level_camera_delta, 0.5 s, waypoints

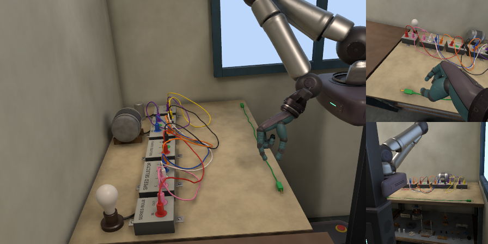R 223 502 858, -6 89 -45, -99 1 15, 11, tips 15 29 124, 15 66 126, 7 44 74, -10 40 66, -22 39 59. Base. Camera 580, -3 40 92, 100 8 0

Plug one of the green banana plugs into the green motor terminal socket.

R519528481499479501501t500500500i500500500m500500500l500500500 B500500500
